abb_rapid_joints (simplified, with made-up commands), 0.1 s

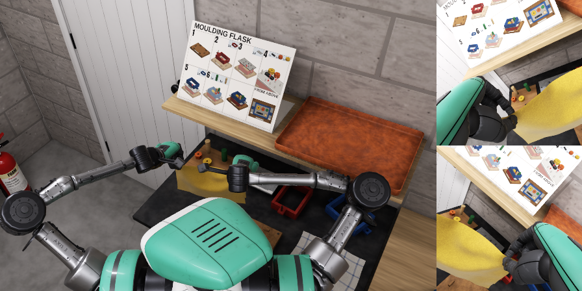R joints 124 44 -92 132 -110 94 -77, 416 -78 1193, 22 7 -97, 94 -27 20, 0, tips 16 50 121, 15 64 125, 6 45 63, -10 43 56, -22 42 51. L joints -17 133 38 124 92 -36 59, 472 109 1194, 16 -18 -97, -94 27 -21, 0, tips 16 -44 122, 16 -58 124, 7 -45 62, -10 -43 56, -22 -42 51. Torso joints 309. Base. Camera -440 -71 2186, 71 4 -70, 1 -100 -4
T_ROB_R: MoveAbsJ [123.9,44.5,-91.9,131.7,-109.9,93.7,-77.4], v10, fine, tool0;
T_ROB_R: g_MoveTo 0.0;
T_ROB_R: Set_thumb [16.1,49.9,121.0];
T_ROB_R: Set_index [15.5,63.7,124.5];
T_ROB_R: Set_middle [6.1,44.6,62.9];
T_ROB_R: Set_ring [-10.4,42.8,55.9];
T_ROB_R: Set_little [-22.0,41.7,50.7];
T_ROB_L: MoveAbsJ [-17.3,132.6,38.0,123.9,92.0,-36.1,58.9], v10, fine, tool0;
T_ROB_L: g_MoveTo 0.0;
T_ROB_L: Set_thumb [15.6,-43.9,122.1];
T_ROB_L: Set_index [15.9,-58.3,124.2];
T_ROB_L: Set_middle [6.7,-45.1,62.4];
T_ROB_L: Set_ring [-9.9,-43.3,55.8];
T_ROB_L: Set_little [-21.7,-41.7,51.1];
Set_torso [308.8];
Set_base [0.0,0.0,0.0];

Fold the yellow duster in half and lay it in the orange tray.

T_ROB_R: Set_thumb [16.9,56.4,117.9];
T_ROB_R: Set_index [17.3,50.6,120.1];
T_ROB_R: Set_middle [6.1,44.1,63.4];
T_ROB_R: Set_ring [-10.6,43.1,55.7];
T_ROB_R: Set_little [-21.4,40.9,51.4];
T_ROB_L: Set_thumb [16.7,-53.5,118.0];
T_ROB_L: Set_index [18.0,-45.9,119.5];
T_ROB_L: Set_middle [6.6,-44.3,63.1];
T_ROB_L: Set_ring [-10.3,-42.9,55.7];
T_ROB_L: Set_little [-21.1,-40.9,51.7];
Set_base [0.0,-0.1,0.0];
